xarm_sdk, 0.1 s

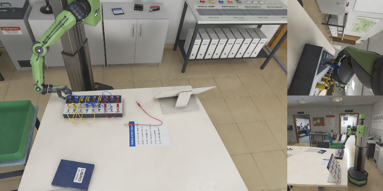R 65 -450 105, 85 -28 -45, 35 93 7, 2, tips 16 35 106, 21 57 108, 6 45 62, -10 44 55. Base. Camera 778 -1249 1358, -12 62 -77, 96 28 8
arm.set_servo_cartesian([65.0, -450.3, 105.3, 170.7, 62.8, 151.2])
arm.set_gripper_position(13)
arm.move_thumb(16.2, 34.5, 105.8)
arm.move_index(20.9, 57.0, 107.9)
arm.move_middle(6.3, 45.1, 62.1)
arm.move_ring(-10.0, 43.7, 55.2)
base.move(0.0, 0.0, 0.0)

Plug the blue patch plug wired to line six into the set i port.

arm.set_servo_cartesian([64.6, -451.6, 103.2, 170.8, 62.6, 151.2])
arm.set_gripper_position(0)
arm.move_thumb(20.2, 50.5, 96.8)
arm.move_index(21.9, 41.0, 97.9)
arm.move_middle(6.3, 45.2, 62.3)
arm.move_ring(-10.0, 43.3, 55.6)
